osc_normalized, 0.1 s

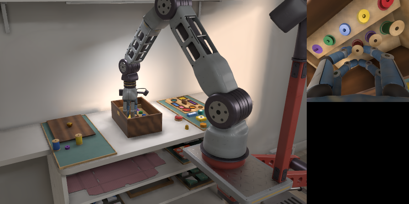R 458 -503 47, 1 0 -100, 55 84 1, 22, tips 18 -19 146, 18 19 147, -18 8 143, -18 -7 142. Base. Camera 953 686 601, -43 -83 -35, -89 46 0

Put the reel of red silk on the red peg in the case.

[0.000, 0.000, 0.000, 0.000, 0.000, 0.000, 0.86, 0.000, -0.026, 0.012, 0.000, 0.031, 0.013, 0.000, 0.000, 0.000, 0.000, 0.000, 0.000, 0.000, 0.000, 0.000]
